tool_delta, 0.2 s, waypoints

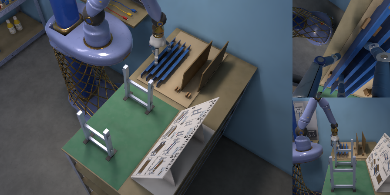R 73 1218 1097, 1 100 0, 81 0 -59, 85, tips 0 -10 147, 62 35 146, -61 36 147. Base. Camera 1259, 1 83 55, 100 -1 0

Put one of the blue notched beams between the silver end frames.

R499497510499500500500t500500500i500500500m499500500 B500500500
